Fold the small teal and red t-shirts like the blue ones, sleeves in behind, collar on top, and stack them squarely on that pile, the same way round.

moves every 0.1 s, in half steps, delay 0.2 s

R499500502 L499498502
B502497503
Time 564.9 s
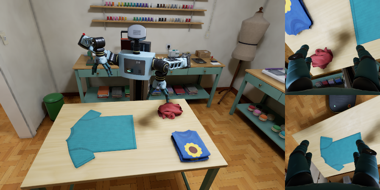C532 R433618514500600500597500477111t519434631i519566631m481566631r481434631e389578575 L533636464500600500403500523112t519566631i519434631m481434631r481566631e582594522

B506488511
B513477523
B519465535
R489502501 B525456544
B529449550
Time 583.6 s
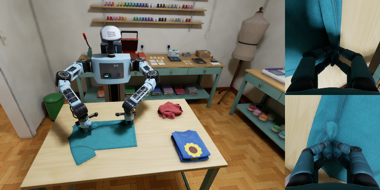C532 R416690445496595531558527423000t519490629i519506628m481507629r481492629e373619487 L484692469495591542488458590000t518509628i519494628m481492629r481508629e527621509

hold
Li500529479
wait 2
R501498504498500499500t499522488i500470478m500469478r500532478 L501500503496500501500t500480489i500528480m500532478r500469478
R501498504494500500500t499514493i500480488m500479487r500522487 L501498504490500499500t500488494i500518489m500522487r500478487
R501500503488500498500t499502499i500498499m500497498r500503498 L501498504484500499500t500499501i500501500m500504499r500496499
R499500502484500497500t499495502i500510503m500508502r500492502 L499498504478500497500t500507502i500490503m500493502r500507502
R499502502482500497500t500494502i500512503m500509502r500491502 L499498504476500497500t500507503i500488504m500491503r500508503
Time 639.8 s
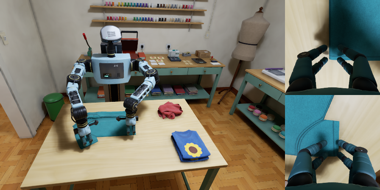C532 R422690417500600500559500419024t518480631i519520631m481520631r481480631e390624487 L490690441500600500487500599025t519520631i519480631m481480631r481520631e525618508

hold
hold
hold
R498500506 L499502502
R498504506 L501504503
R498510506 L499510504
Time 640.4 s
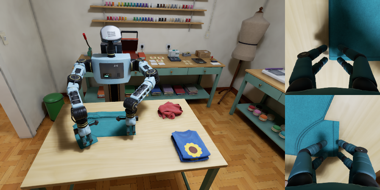C532 R422690417500600500560500420024t518480631i519520631m481520631r481480631e391624487 L490690441500600500487500599025t519520631i519480631m481480631r481520631e525618508

R496514505 L500512506
R498516506 L498516506
R498514506 L500516506
R498512506 L499514504
R498508506 L499510504
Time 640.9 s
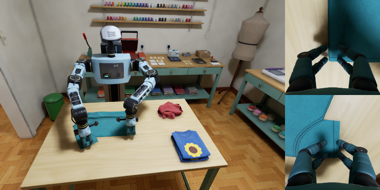C532 R422692417500600500559500420024t518480631i519520631m481520631r481480631e391626487 L490692442500600500487500599025t519520631i519480631m481480631r481520631e525619508

Le490500497
R498504506 Lt499500500
hold
Rm500501500
hold
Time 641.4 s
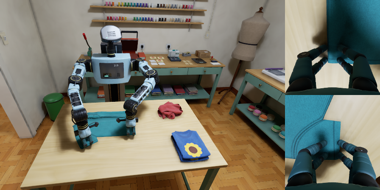C532 R422694418500600500560500420023t518480631i519520631m481520631r481480631e392626487 L490694442500600500487500599024t519519631i519480631m481480631r481520631e525620508

Rt500501500i500498500m500499500r500501500 Li500501500m500501500
Rt500506498i500490497m500490497r500509497 Lt500495498i500510497m500509497r500492498
R499502504t500512496i500481493m500482493r500518493 Lt500489496i500518493m500518493r500484494
Rt500514494i500478490m500477490r500522491 Lt500485494i500522490m500522490r500479491
Rt500513495i500481491m500481491r500519491 Lt500486495i500520491m500520491r500480491
Rt500508498i500489495m500487495r500513495 Lt500490496i500514493m500515493r500484493
Rt500505499i500492497m500490497r500510497 Lt500493498i500510496m500512495r500488495
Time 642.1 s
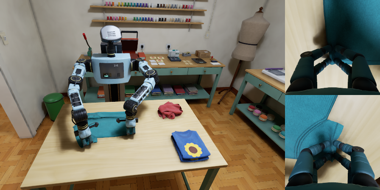C532 R422694418500600500560500420000t518490628i519506627m481508627r481491627e392627487 L490694442500600500487500599000t518510628i519494626m481493627r481509627e524620508

Rt500503500i500494499m500493498r500507498 Lt500495499i500507498m500508497r500491497
Rt500507498i500489496m500488495r500512495 Lt500491497i500512495m500514494r500486494
Rt500506498i500491496m500489495r500511495
Rt500512494i500483490m500481490r500519490 Lt500485493i500522488m500523487r500477487
Rt500513494i500481489m500480489r500521489 Lt500484492i500522487r500476486
Rt500520489i500472481m500470481r500530481 Lt500480489i500528481m500529480r500470480
Rt500522488i500470479m500468478r500532478 Lt500478487i500529479m500530478r500469478
Rt500522487i500470478m500468477r500532477 Lm500531478r500468478
Rm500468477
Rr500533477
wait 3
R498496506 L501498503
R498494506 L501496504
R498486508498502499500 L501494504
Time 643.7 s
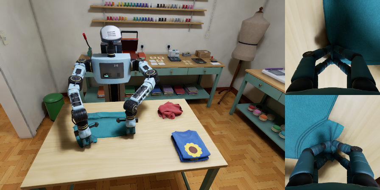C532 R422694418500600500559500420000t518490629i519506628m481508629r481492629e392627487 L490694442500600500487500599000t518509629i519494628m481493628r481508628e525619508

R498478512496504499500 L498490506498500499500
R497466518496506499500 L499484510496500499500
R495460523495508496500 L498480512492500498500
R493454529495512496500 L499476516490500499500i500530478
R492450537494518494500e429456505 L498474518488500498500
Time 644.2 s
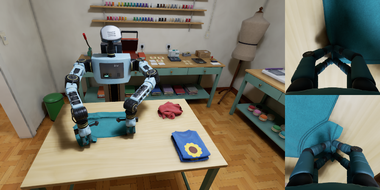C532 R422691419500600499558499419000t518491629i519506628m481508629r481492629e386624487 L489693443500600499487501599000t518509629i519494628m481493628r481508628e526618508

R493448544492522493500 L497474524486500498500
R490450551490524491500 L496476526484500497500
R490454558488526490500 L495478530482500498500
R490458560487528489500 L496478532482500498500
R490464564487532489500 L496482534480500498500e530472524
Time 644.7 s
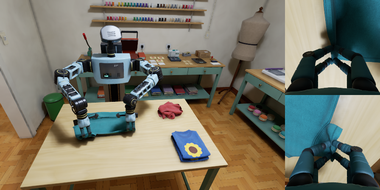C532 R421681426504600493547492412000t518491629i519506628m481508629r481492629e370615488 L489688446502599490487510599000t518509629i519494628m481493628r481508628e532614512

R490470566487534488500e431470533 L495484536478500497500
R489478570485536487500e435476534 L494488538476500497500
R488484572485536487500 L496490541476500497500
R489490574485536487500 L496494541478500497500
R490496572485536487500 L494496538478500497500
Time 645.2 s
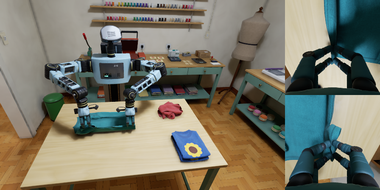C532 R419674438509598480525479406000t518491629i519506628m481508629r481492629e353608495 L488684452504597474487526596000t518509628i519494628m481493628r481508628e539608517

R490502572485534489500 L495502536478500495500
R490510570485534489500 L495504536476500497500
R491516568487534489500 L495508536478500497500
R490522564487532489500e478506516 L495510536478500497500
R492528560488530490500 L496512532480500496500
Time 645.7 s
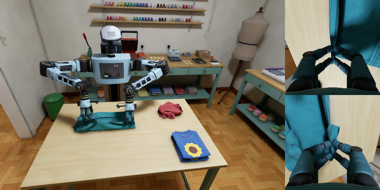C532 R417674453510594466499466406000t518491629i519506628m481508629r481492629e342607502 L487684460506591458488542590000t518509628i519494628m481493628r481507628e544606521

R491532554488528490500 L497516530482500497500
R493538550490524491500 L496518526484500497500
R494540544492522493500 L497520524485500500500e501510498
R497542537494518494500 L498520520488500498500
R497540529493514496500 L497518516490500499500
